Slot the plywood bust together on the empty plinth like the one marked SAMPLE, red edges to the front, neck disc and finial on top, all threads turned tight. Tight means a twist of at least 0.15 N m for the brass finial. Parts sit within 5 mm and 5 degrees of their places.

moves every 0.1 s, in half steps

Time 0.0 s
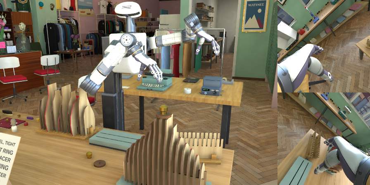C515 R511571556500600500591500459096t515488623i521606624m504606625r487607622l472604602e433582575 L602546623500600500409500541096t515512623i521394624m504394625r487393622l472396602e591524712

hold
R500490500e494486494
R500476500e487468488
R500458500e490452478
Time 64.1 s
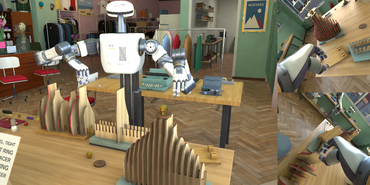C515 R416585603500600500595500468016t515531625i523562626m506562625r490540567l478539560e337555665 L547593562500600500512500599023t515472624i523434626m506434625r490460566l479461559e576600641

R500546500
R500542500
R500536500
R500522500
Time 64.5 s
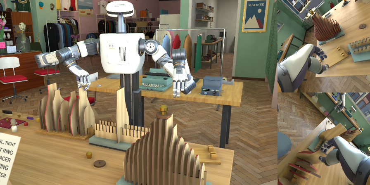C515 R416593603500600500595500468017t515531625i523563626m506563625r490540567l478539560e338558667 L547593562500600500512500599023t515472624i523434626m506434625r490460566l479461559e576600641

hold
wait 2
Rt500507499i498495498m499495498
hold
Rt500507499i499495498m499495498
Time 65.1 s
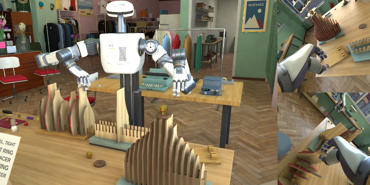C515 R416593603500600500595500468009t515535624i522559624m505560624r490540567l478539560e338559667 L547593562500600500512500599023t515472624i523434626m506434625r490460566l479461559e576600641

Rt501507499i499495499m499495498
Rt501507499i500496499m499495498
Rt501508498i499496498m500495497
Rt501510497i500495498m500495497
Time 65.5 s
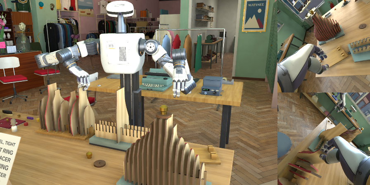C515 R416593603500600500595500468003t516539624i521557623m504556623r490540567l478539560e338559667 L547593562500600500512500599023t515472624i523434626m506434625r490460566l479461559e576600641

Rt501511496
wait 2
R500498500i499495498
R500494500
R500488500
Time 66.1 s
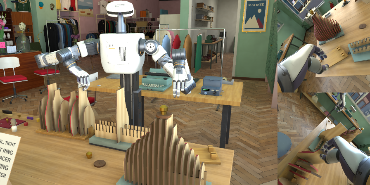C515 R416593603499600500595500468002t516540624i521557623m504556622r490540567l478539560e338559667 L547593562500600500512500599023t515472624i523434626m506434625r490460566l479461559e576600641

R500480500
R500470500
R500456500
R500444498e500472488
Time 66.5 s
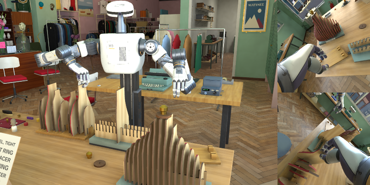C515 R415588603500600500595500468002t516540624i521557623m504556622r490540567l478539560e337557666 L547593562500600500512500599023t515472624i523434626m506434625r490460566l479461559e576600641

R500434498
R500424498
R500416498
R500412496
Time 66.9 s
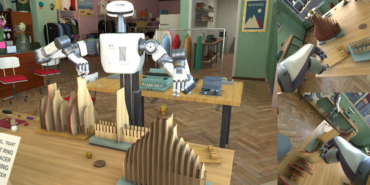C515 R415573602500600499595500468002t516540624i521557623m504556622r490540567l478539560e338550663 L547593562500600500512500599023t515472624i523434626m506434625r490460566l479461559e576600641

R500410496
R502408496
R504408496e509452476
R510416498
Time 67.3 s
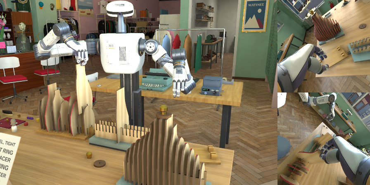C515 R416554601500600499595500468002t516540624i521557623m504556622r490540567l478539560e340542657 L547593562500600500512500599023t515472624i523434626m506434625r490460566l479461559e576600641

R514422500
R524434503
R532444505
R544460509
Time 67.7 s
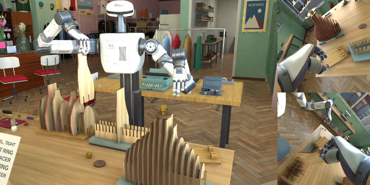C515 R420541602500600500595500468002t516540624i521557623m504555622r490540567l478539560e343535652 L547593562500600500512500599023t515472624i523434626m506434625r490460566l479461559e576599641

R554472512502500500500
R566486516
R577496518
R587508519500502498500e533480465
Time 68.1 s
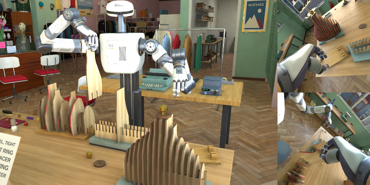C515 R433537605499600501595501468001t516540624i521557623m504555622r490540567l478539560e349530645 L547593562500600500512500599023t515472624i523434626m506434625r490460566l479461559e576599641

R591516521
R595522521
R597524519
R596524513
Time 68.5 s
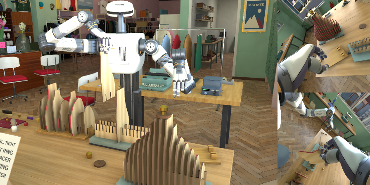C515 R452541609500600501594500467001t516540624i521557623m504555622r490540567l478539560e357527636 L547593562500600500512500599023t515472624i523434626m506434625r490460566l479461559e576600641

R594522507500502498500
R590522499
R586520494e565488460
R582518484502502498500e565488464
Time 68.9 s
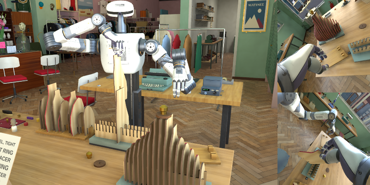C515 R470546609500600501594500466001t516540624i521557623m504555622r490540567l478539560e370525627 L547593562500600500512500599023t515472624i523434626m506434625r490460566l479461559e576600641

R577516474
R571514462
R567512456500502498500
R561512448
